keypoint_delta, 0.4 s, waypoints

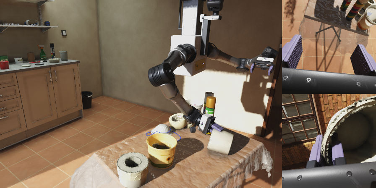R 401 482 871, 66 18 -73, -17 98 9, 14. L 791 245 1251, -57 61 -55, -70 -2 71, 94. Base. Camera 1308, 0 31 95, 100 0 0

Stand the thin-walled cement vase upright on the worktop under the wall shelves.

R500493499498516501502489499 L500500499
